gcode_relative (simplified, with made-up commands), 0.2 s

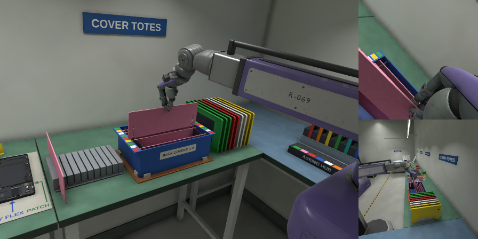R 695 117 228, 1 -11 -99, 100 7 0, 0, tips 15 41 121, 23 54 121, 6 53 122, -8 29 64, -17 31 56. Base. Camera -21 591 539, 74 -55 -38, -57 -82 9

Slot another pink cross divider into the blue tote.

G91 G1 X-2.9 Y-14.3 Z-0.5 A0.1 B-0.2 C-3.3 S0.0
M100 (thumb) -1.2 0.1 -0.6
M100 (index) 1.0 0.2 -0.3
